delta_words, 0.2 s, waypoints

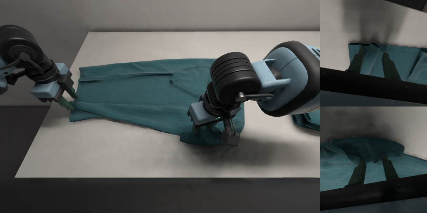R 130 389 174, 0 100 -1, -96 -1 -29, 36. L -307 390 273, 0 100 0, 0 0 100, 40. Base. Head 0 57. Camera 1229, 0 84 54, 100 0 0

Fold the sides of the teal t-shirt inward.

R down 13 tipaway 0 L down 11 tipaway 0 B500500500
